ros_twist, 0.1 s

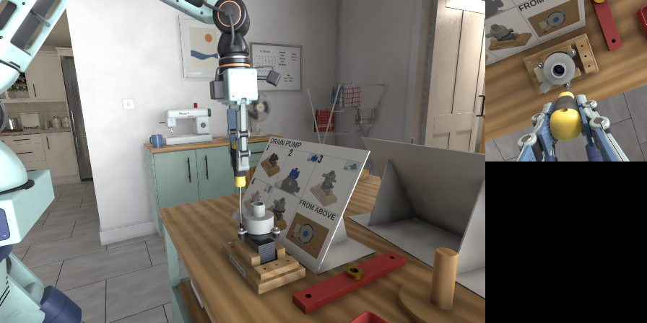R 508 -127 264, 1 1 -100, -7 -100 -1, 31. Base. Camera 287 -657 374, 39 90 -20, 91 -40 -4

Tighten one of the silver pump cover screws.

twist: {linear: {x: 0.000, y: 0.000, z: 0.000}, angular: {x: 0.01, y: 0.00, z: -0.24}}
gripper: {position: 0.022}
cmd_vel: {linear: {x: 0.000, y: 0.000}, angular: {z: 0.00}}
